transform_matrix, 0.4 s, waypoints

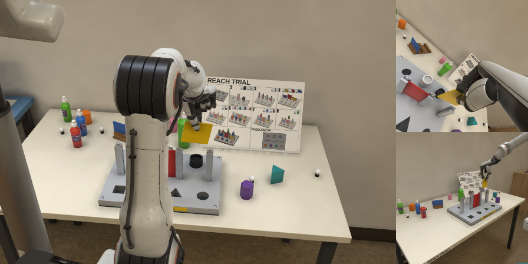R 656 90 1035, 13 -10 -99, 97 22 10, 0, tips 18 53 176, 35 69 177, 11 74 178, -14 61 79, -31 60 72. Base. Camera -397 -233 1736, 80 24 -56, 30 -95 2
matrix: -0.205 0.970 0.130 0.656 0.970 0.219 -0.102 0.090 -0.128 0.105 -0.986 1.035; gripper: 0.000; thumb: 0.018 0.053 0.176; index: 0.035 0.069 0.177; middle: 0.011 0.074 0.178; ring: -0.014 0.061 0.079; little: -0.031 0.060 0.072
base: 0.000 0.000 0.000

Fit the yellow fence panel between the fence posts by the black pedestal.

matrix: -0.210 0.970 0.120 0.655 0.970 0.222 -0.099 0.090 -0.122 0.095 -0.988 1.024; thumb: 0.027 0.087 0.162; index: 0.029 0.055 0.171; middle: 0.008 0.056 0.168; ring: -0.015 0.060 0.079; little: -0.031 0.060 0.073
